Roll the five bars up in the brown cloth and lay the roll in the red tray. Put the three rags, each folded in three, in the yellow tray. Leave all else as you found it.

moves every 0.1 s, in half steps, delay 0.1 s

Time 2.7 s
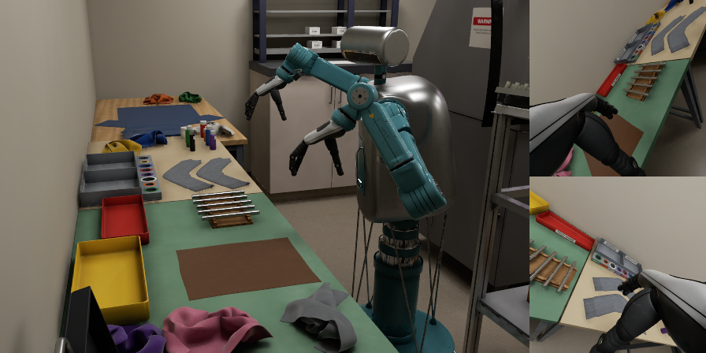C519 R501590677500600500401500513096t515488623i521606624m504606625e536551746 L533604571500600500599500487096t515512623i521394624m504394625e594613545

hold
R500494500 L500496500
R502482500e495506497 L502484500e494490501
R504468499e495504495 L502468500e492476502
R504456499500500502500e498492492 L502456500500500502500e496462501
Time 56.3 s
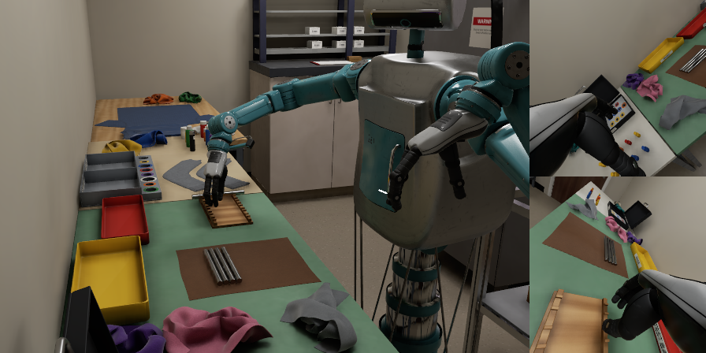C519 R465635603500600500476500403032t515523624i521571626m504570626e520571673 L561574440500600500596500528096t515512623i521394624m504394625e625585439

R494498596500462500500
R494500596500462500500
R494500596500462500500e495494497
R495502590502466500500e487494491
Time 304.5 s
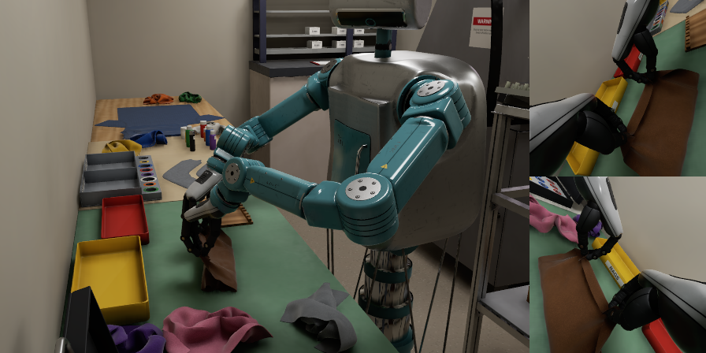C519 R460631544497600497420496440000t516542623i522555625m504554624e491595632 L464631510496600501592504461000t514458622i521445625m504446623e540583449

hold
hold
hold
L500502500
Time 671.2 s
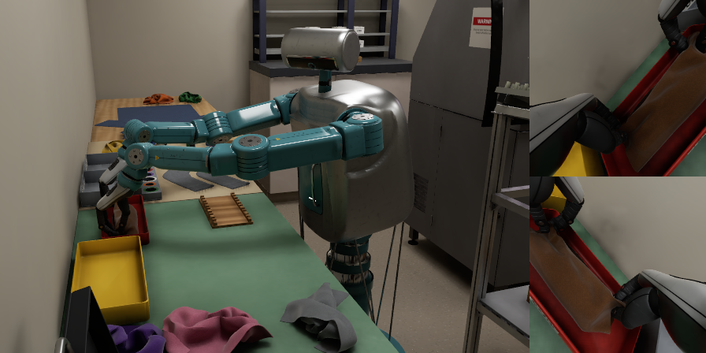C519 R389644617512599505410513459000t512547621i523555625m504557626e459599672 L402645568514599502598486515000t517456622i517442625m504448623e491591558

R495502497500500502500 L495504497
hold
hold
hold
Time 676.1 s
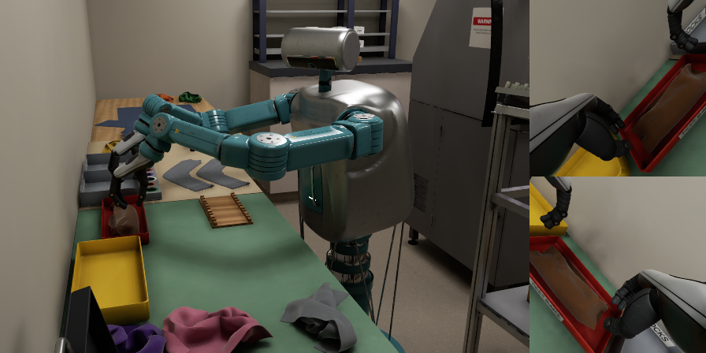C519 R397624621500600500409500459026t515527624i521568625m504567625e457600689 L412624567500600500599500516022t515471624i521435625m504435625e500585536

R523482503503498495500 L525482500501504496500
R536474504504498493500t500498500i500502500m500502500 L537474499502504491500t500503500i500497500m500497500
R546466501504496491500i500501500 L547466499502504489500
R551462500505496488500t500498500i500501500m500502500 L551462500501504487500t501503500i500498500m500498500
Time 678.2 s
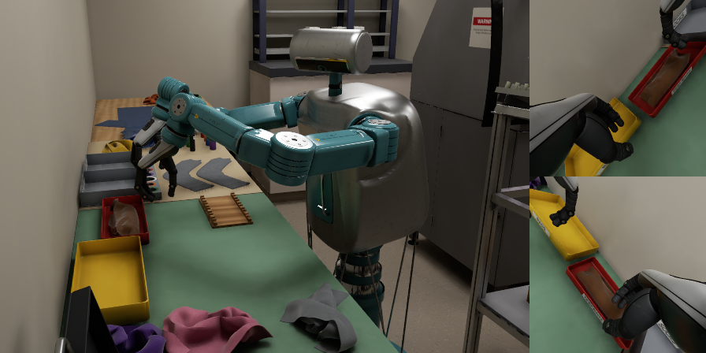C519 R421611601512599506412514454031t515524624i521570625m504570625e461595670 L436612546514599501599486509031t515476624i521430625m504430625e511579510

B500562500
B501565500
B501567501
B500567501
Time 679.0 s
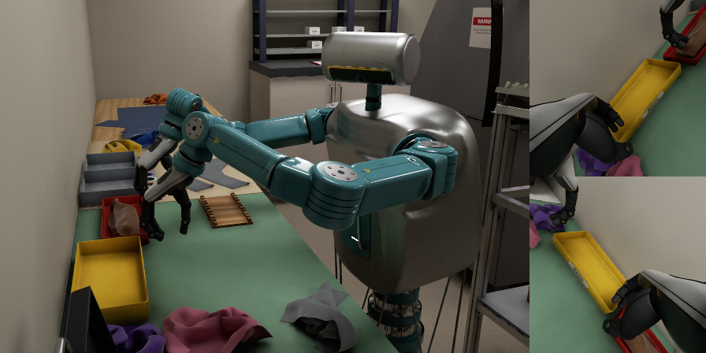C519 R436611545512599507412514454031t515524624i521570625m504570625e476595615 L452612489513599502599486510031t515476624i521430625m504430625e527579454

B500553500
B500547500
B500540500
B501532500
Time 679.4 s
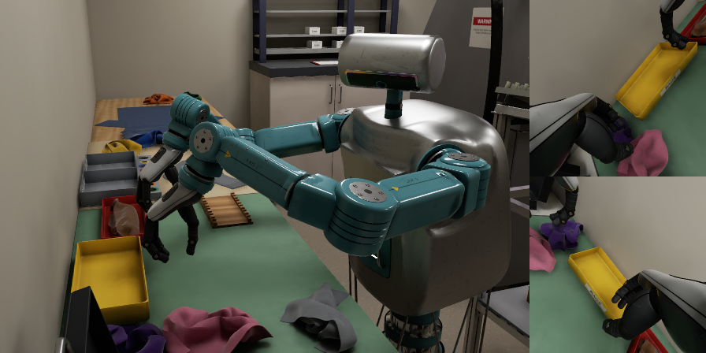C519 R442611522512599507412514454031t515524624i521570625m504570625e483595591 L458612467514599502599486510031t515476624i521430625m504430625e533579431

B501524500
B500515500
B500506500
hold
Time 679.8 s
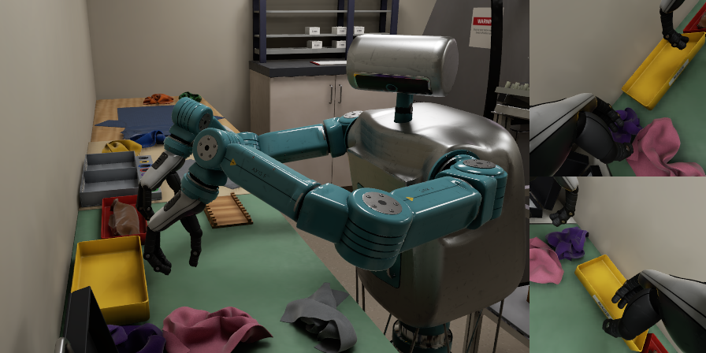C519 R445611513512599507412514454031t515524624i521570625m504570625e485595581 L460612458514599502599486510031t515476624i521430625m504430625e536579420

hold
hold
hold
hold
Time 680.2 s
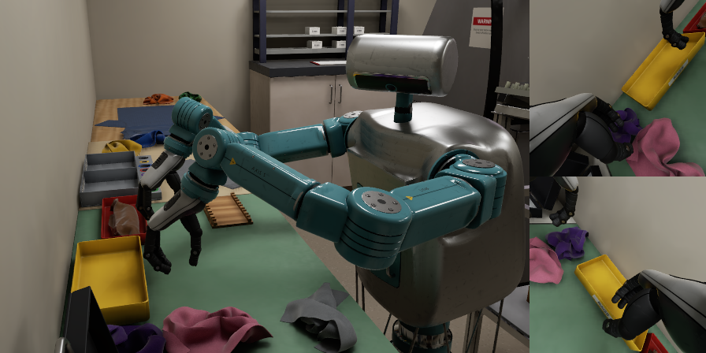C519 R445611514512599506412514454031t515524624i521570625m504570625e485595581 L460612459514599502599486510031t515476624i521430625m504430625e536579420

hold
R503502495499500502500 L505500495500502500500
R507502488 L511498485500506500500
R515506478496498507500 L525498467500514502500
R522508464493498514500 L537496450500522502500
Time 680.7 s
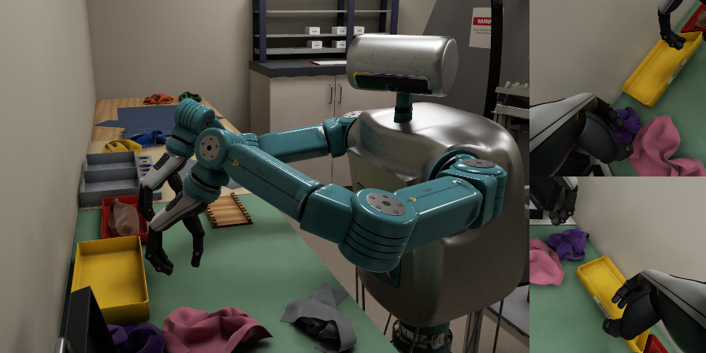C519 R446612512511599505412512454031t515524624i521570625m504570625e486596580 L462611456513599501599487506031t515476624i521430625m504430625e537579419

R526512455492498516500 L548494435499528502500
R531514449492498516500 L553492430501532504500
R533514449490498517500 L553496430501532504500
R533514447490498519500 L552496432501530504500
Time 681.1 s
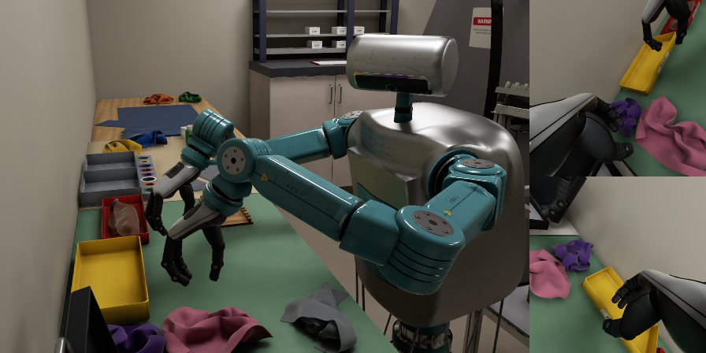C519 R451614502498600499412498452031t515524624i521570625m504570625e487600578 L472610442510599499598490485031t515476624i521430625m504430625e550582408

R530518444488498519500 L547496437500528502500
R528522436489496521500 L542496445500526502500
R526524430487498522500 L536502454501522504500e550498478
R527526426487498524500 L532504463503518503500e545500483
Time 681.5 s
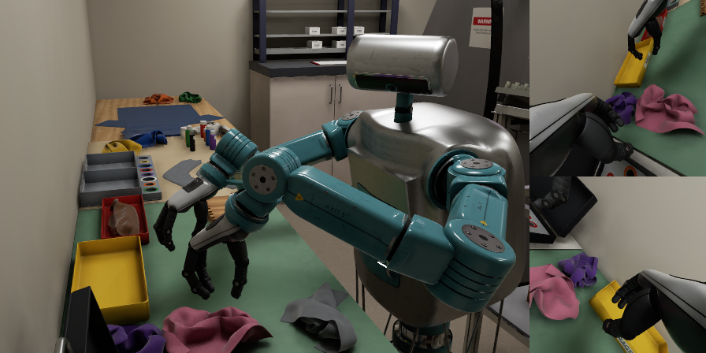C519 R457618489483598491415481451031t515524624i521570625m504570625e489606573 L482610430507600497593492465031t515476624i521430625m504430625e563584400

R526528422485498524500 L529504468503516503500
R524530420485498524500 L526506471503514503500
R524532420485500524500e524522453 L524506472503514505500
R523532423487500524500e518506455 L524504472503514505500
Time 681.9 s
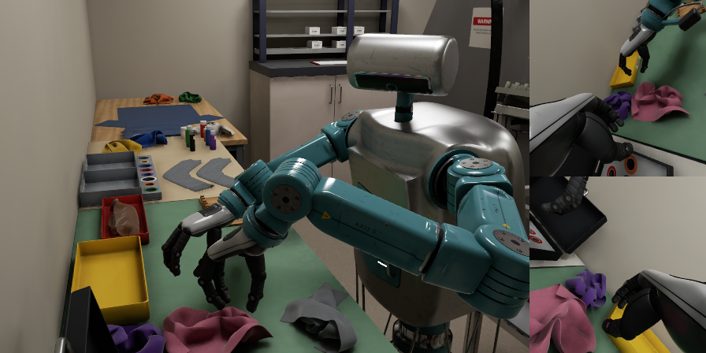C519 R462624471467592481420461454031t515524624i521570625m504570625e494612564 L488611423503600498589496454031t515476624i521430625m504430625e572585397

R522530427489498521500e513490458 L521506476501512504500
R517532434490498517500e511480458 L516504482500508502500
R513536443492498510500e511476458 L512502489502506501500
R507536453495500505500e515484461 L507502494
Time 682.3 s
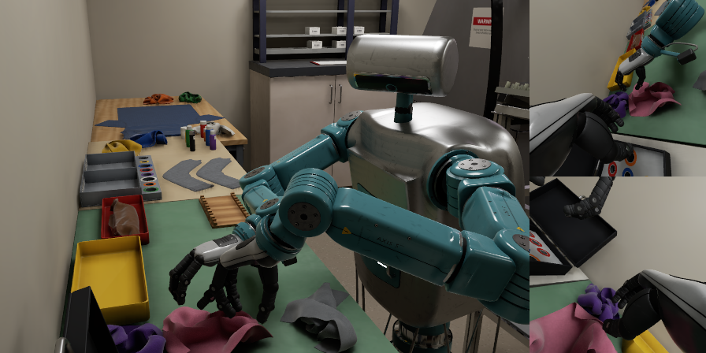C519 R465631456454585474427447457031t515524624i521570625m504570625e497610554 L492612418500600500585500447031t515476624i521430625m504430625e578585396

R505534460 L501500498500502500500
R505532468
R503522479 L500500500
R501512487
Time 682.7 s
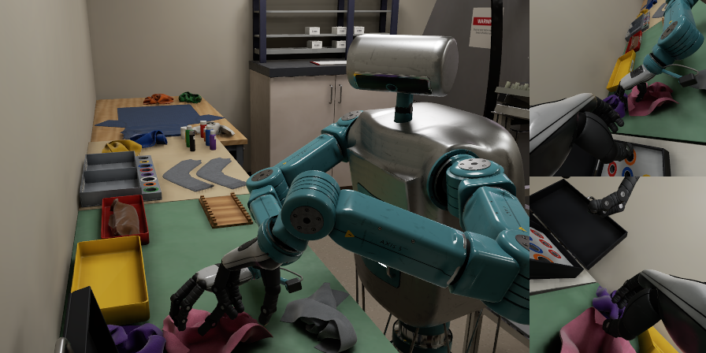C519 R466638448453584473428445458031t515524624i521570625m504570625e501609546 L492612418500600500584500446031t515476624i521430625m504430625e578585396

hold
hold
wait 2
R500502500
R500504498
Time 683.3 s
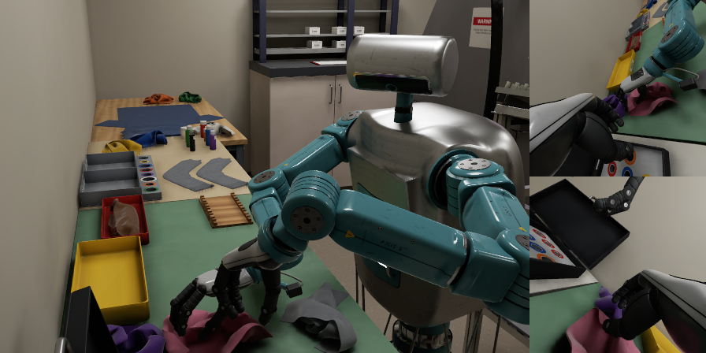C519 R467639447453584472428445458031t515524624i521570625m504570625e503610544 L492612418500600500584500446031t515476624i521430625m504430625e578585396

R497510497499502502500
R497516495499504502500
R496520493499506502500i500499500m500499500
R496518493499506504500
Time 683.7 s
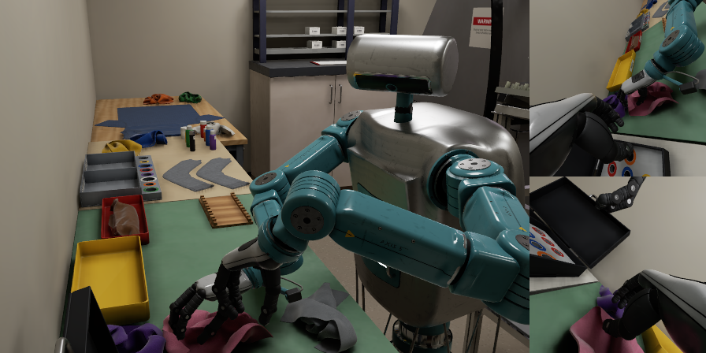C519 R466641446452583473428444459031t515524624i521570625m504570625e504611543 L492612418500600500584500446031t515476624i521430625m504430625e578585396

R494516493
R492512494499502502500
R493508496
R491504496
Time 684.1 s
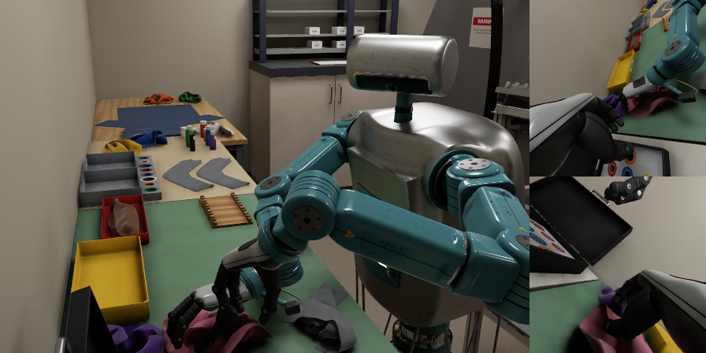C519 R465645444449582473428443462030t515524624i521569625m504570625e507612540 L492612418500600500584500446031t515476624i521430625m504430625e578585396

R489502496
R489500496i500501500
R491498498t501504500i500498500m500499500
R493496498t500502500i500499500m500498500
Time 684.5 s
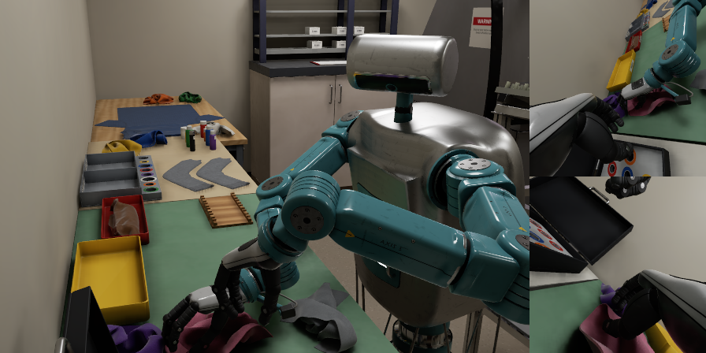C519 R462645444449582473428442462031t515524624i521569625m504570625e508612539 L492612418500600500584500446031t515476624i521430625m504430625e578585396

R491496498t500503500m500499500
R491496498t500507498i500496499m500497499
R491494498t500502500i500497500m500497500
R494492499t500503499i500498500m500499500
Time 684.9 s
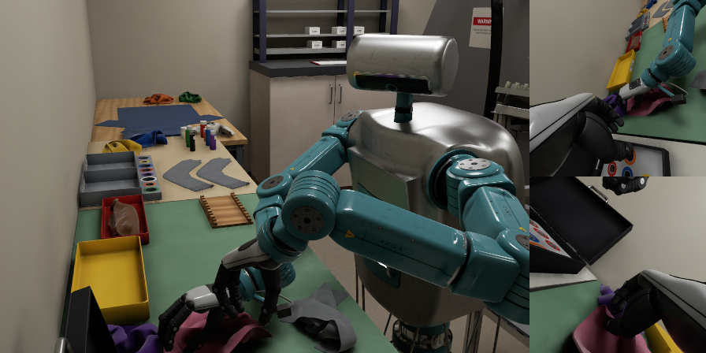C519 R461645443449582473428442462025t515528624i521568625m504568625e508611539 L492612418500600500584500446031t515476624i521430625m504430625e578585396

Rt500498501i500501501m500500501
Rt500501500i500499500
Rt501506499i500495499m500497500
Rt500501500i500498500m500499500
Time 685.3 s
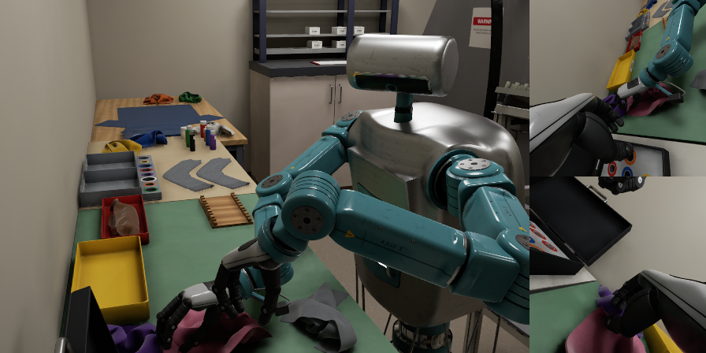C519 R460643443449582473428442462021t515530624i521565625m504566625e507611539 L492612418500600500584500446031t515476624i521430625m504430625e578585396

Rt500505499i500496499m500497499
Rt499496501i500502501m500501500
hold
hold
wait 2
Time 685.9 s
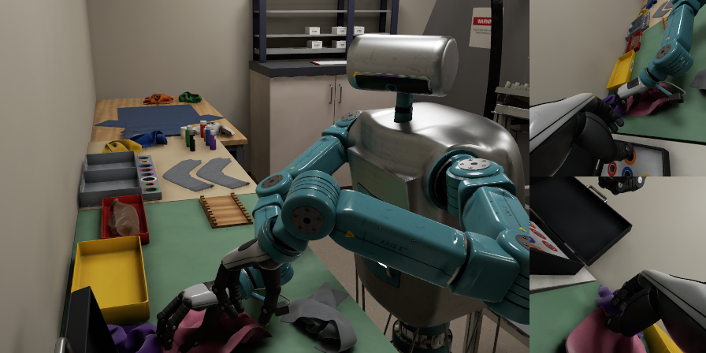C519 R460644443449582473428442462021t515529624i521564626m504565625e507611539 L492612418500600500584500446031t515476624i521430625m504430625e578585396

R500500498500502500500
R500502500i500501500
R500504502499504502500
R497506503499508502500
R497506503499508502500
